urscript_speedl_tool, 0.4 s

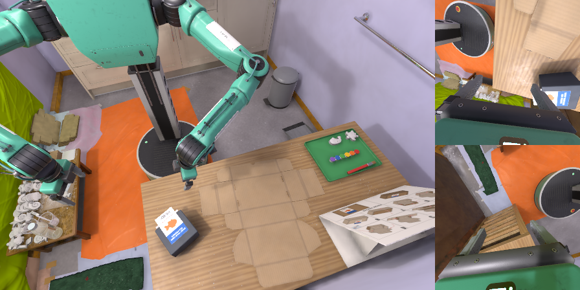R -539 713 282, 2 100 -1, -2 1 100, 100. L -156 738 350, -29 95 9, 27 17 -95, 110. Base. Camera 896, -3 84 54, 100 3 0

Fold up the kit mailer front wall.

speedl(in_tool([0.000, 0.000, 0.000, 0.00, 0.00, 0.00]), a=5) # right
rq_move(23) # right
speedl(in_tool([-0.013, 0.069, -0.024, -0.17, 0.33, 0.35]), a=5) # left
rq_move(0) # left
set_base([0.000, 0.000, 0.000])
